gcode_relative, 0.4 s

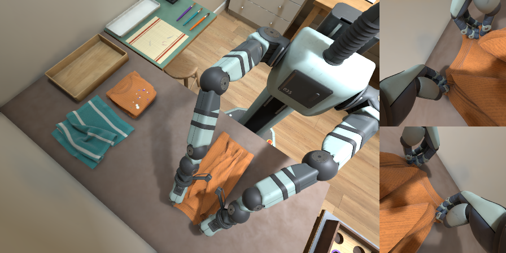R 683 -130 795, 2 1 -100, 97 23 2, 0, tips 14 37 102, 18 48 105, 3 50 104, -10 46 102. L 694 13 793, -2 0 -100, -96 26 2, 0, tips 14 -39 102, 17 -49 105, 3 -47 104, -11 -43 102. Base. Camera 702 -131 1616, -33 -18 -93, -61 79 7

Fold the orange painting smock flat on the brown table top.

T1 G91 G1 X-0.8 Y-0.7 Z2.7 A0.0 B0.0 C0.0 S0.0
T1 M100 (thumb) 0.3 1.7 -0.5
T1 M100 (index) -0.5 -1.9 -0.3
T1 M100 (middle) -0.3 -2.2 -0.6
T2 G91 G1 X-0.6 Y0.2 Z2.3
